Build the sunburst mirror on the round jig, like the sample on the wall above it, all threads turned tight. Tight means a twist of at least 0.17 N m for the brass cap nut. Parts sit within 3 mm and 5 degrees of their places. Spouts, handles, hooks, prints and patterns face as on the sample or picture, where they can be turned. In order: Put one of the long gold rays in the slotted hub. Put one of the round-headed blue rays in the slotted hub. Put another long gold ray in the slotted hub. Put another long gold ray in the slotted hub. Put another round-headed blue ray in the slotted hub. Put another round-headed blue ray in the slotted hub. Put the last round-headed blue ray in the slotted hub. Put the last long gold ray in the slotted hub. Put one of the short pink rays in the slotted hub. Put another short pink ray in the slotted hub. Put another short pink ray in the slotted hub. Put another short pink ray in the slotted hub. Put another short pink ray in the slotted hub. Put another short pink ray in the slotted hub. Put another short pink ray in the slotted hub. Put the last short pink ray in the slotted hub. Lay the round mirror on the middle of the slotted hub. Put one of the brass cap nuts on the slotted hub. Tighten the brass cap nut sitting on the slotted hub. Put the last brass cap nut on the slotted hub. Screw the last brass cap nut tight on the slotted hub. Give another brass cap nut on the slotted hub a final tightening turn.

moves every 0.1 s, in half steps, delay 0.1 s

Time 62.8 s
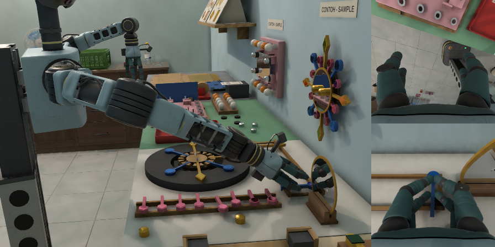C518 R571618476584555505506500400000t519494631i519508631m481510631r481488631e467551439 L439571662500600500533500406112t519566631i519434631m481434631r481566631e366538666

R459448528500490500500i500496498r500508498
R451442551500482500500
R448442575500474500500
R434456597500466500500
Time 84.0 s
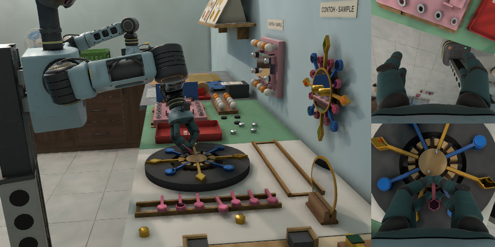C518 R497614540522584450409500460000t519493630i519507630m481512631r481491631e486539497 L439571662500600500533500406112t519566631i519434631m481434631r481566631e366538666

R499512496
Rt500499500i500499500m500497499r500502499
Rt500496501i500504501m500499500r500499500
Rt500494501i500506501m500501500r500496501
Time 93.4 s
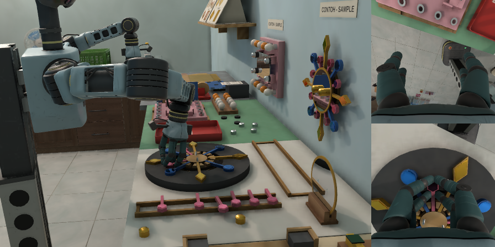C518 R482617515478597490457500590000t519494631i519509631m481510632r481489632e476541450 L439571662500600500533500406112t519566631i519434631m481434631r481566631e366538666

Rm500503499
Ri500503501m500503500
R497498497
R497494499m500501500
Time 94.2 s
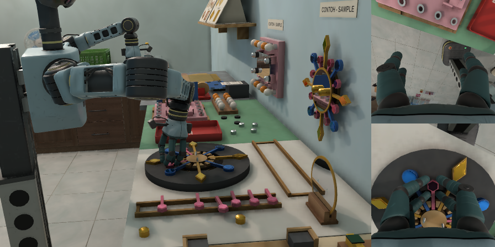C518 R482615515479597490457500590012t519486631i519514631m481514631r481486631e475540450 L439571662500600500533500406112t519566631i519434631m481434631r481566631e366538666

R499464496
R496466489499504503500
R495472477499510504500
R493482458498520507500
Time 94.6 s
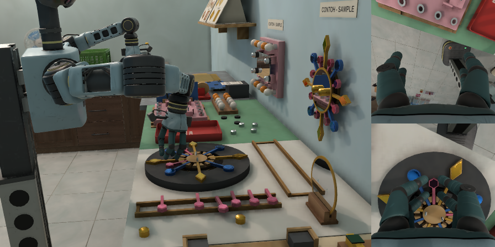C518 R482609513477597490460500592017t519483631i519516631m481516631r481484631e473539448 L439571662500600500533500406112t519566631i519434631m481434631r481566631e366538666

R491492444497530509500
R489496428495542512500
R488498418496552514500
R489498413497564516500
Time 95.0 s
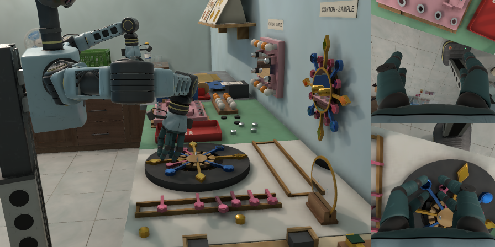C518 R480608504470595494479500598017t519483631i519517631m481516631r481484631e466541438 L439571662500600500533500406112t519566631i519434631m481434631r481566631e366538666

R488498411499572517500
R488498411499582517500
R488498409501590516500
R490498409503598516500e375552445
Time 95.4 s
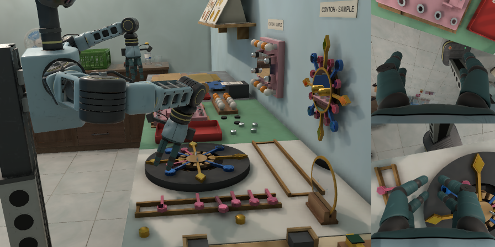C518 R479608490462592510524499597017t519483631i519517631m481516631r481484631e450547427 L439571662500600500533500406112t519566631i519434631m481434631r481566631e366538666

R491500413507600515500e372552455
R494502428507588510500e390550472
R495504445505570509500e415530483
R497504459504556507500e438494488
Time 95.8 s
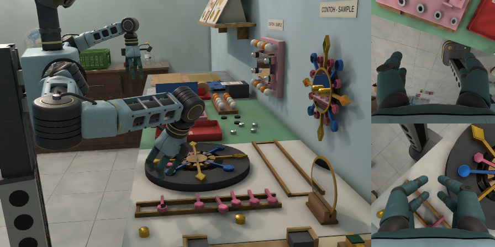C518 R478608476467588535572499569017t519483631i519517631m481516631r481484631e430555420 L439571662500600500533500406112t519566631i519434631m481434631r481566631e366538666

R497506465504548505500e450452489
R497506465503546503500e458418493 Le502498499
R495510458505556503500e453394498
R496514447508574504500e446380507
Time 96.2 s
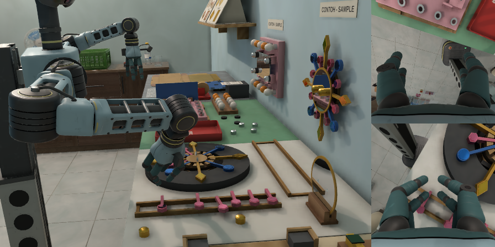C518 R478609471477586546589500545017t519483631i519517631m481516631r481484631e422545419 L439571662500600500533500406112t519566631i519434631m481434631r481566631e366538666

R496518442508580504500e450390514
R499518446505574503500e459412517
R498514461503552501500e475444514
R499510477502528499500
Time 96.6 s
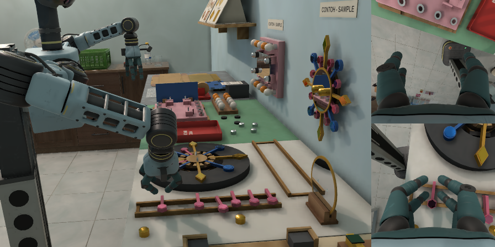C518 R478612463494584554600500510017t519483631i519517631m481516631r481484631e415530421 L439571662500600500533500406112t519566631i519434631m481434631r481566631e366538666

hold
hold
hold
hold
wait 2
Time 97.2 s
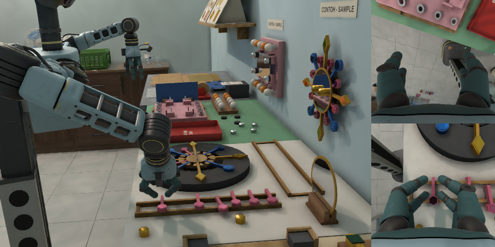C518 R478612462497584554600500505017t519483631i519517631m481516631r481484631e414529422 L439571662500600500533500406112t519566631i519434631m481434631r481566631e366538666

hold
R497498503
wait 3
R498502501
R499512503
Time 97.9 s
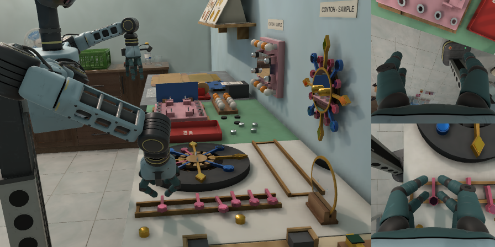C518 R478612463497584554600500505017t519483631i519517631m481516631r481484631e414529422 L439571662500600500533500406112t519566631i519434631m481434631r481566631e366538666

R497522505e517496501
R497530505e523496501
R497534503t500504500i500494500m500495500r500504500e528494502
R498528501e523496501
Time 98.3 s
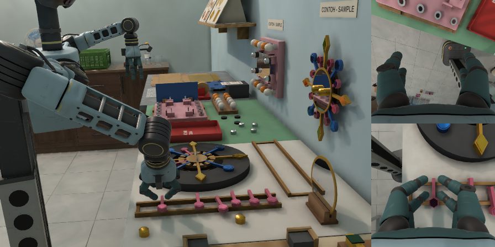C518 R478616463497584555600500505017t519483631i519517631m481516631r481484631e417528422 L439571662500600500533500406112t519566631i519434631m481434631r481566631e366538666

R497520499m500495500r500504500e517496501
R497510499t500504500i500494499m500495500r500504500
Rt500504500i500494499m500495500r500504500
R498500501t500504500i500495500m500495500r500504500
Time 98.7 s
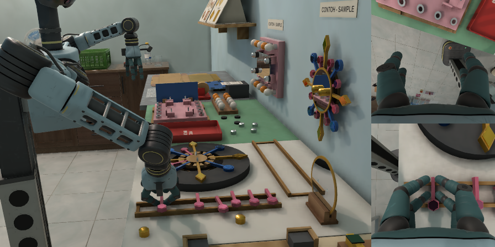C518 R478619463497584555600500505006t519488631i519510631m481511631r481488631e419528422 L439571662500600500533500406112t519566631i519434631m481434631r481566631e366538666

R498498501t500504500i500495500m500500499r500499500
R498486501t500504500m500500499e499488504
R498474501500498500500t500504500e501476508
R498458507500486500500t500501500i500497499m500496499r500504499e506470511
